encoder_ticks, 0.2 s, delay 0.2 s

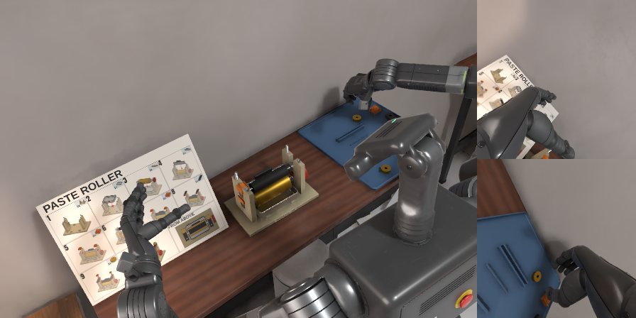R joints 127 62 -122 98 70 -54 18, 580 -393 109, 13 -39 -91, 95 31 0, 38, tips 15 20 124, 21 73 126, 3 74 126, -12 74 122, -28 76 109. L joints 37 38 54 129 87 -92 86, 354 365 361, 47 -88 6, -88 -47 -3, 96, tips 15 12 123, 21 -106 124, 4 -106 125, -13 -107 122, -28 -104 102. Torso joints 225. Base. Camera -253 456 1002, 66 -30 -69, -51 -85 -11
3495,2749,657,3159,2840,1433,2252,38,15,20,124,21,73,126,3,74,126,-12,74,122,-28,76,109,2469,2475,2658,3515,3034,1004,3031,96,15,12,123,21,-106,124,4,-106,125,-13,-107,122,-28,-104,102,225,0,0,2048

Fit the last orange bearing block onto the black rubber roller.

3425,2755,652,3023,2804,1460,2285,38,15,20,124,21,73,126,4,74,126,-12,74,122,-28,76,109,2469,2475,2658,3515,3034,1004,3031,96,15,12,123,21,-106,124,4,-106,125,-13,-107,122,-28,-104,102,226,0,0,2048
